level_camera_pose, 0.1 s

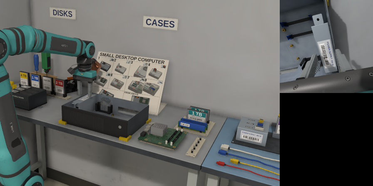R -250 520 1472, 0 100 1, -90 0 43, 48. Base. Camera 1430, 2 32 95, 100 -5 0
R438630618500600501410500543048 B500500500

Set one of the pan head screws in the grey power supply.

R443624614500600501410500544018
